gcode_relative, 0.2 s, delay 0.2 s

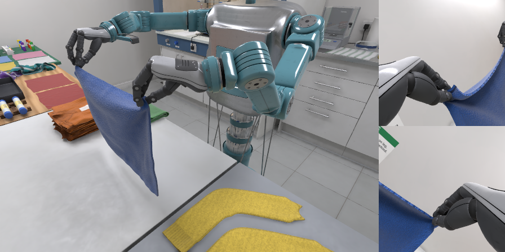R 688 -167 1172, 63 13 -76, 75 14 64, 0, tips 16 39 125, 22 50 126, 4 50 125. L 682 187 1173, 40 -57 -72, -69 34 -64, 0, tips 16 -36 126, 22 -50 126, 3 -47 125. Base. Camera 886 553 1364, -57 -62 -54, -74 68 0

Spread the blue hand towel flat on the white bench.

T1 G91 G1 X-1.2 Y-0.5 Z-16.3
T2 G91 G1 X-1.8 Y1.9 Z-16.9 A-0.5 B0.2 C-0.2 S0.0
